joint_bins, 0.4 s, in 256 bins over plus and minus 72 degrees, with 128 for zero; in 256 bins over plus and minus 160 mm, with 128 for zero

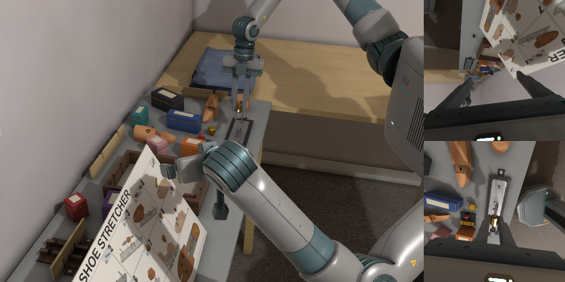R joints -23 123 -2 122 -65 43 140, 461 -431 115, 8 19 -98, -91 40 0, 22. L joints 64 26 -28 86 94 -90 146, 698 82 284, 8 -82 -56, 99 12 -2, 128. Torso joints 672. Base. Camera 840 914 905, -17 -81 -55, -98 20 2

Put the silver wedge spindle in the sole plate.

126 128 128 128 126 126 128 1 128 128 128 128 128 128 128 255 128 128 128 128
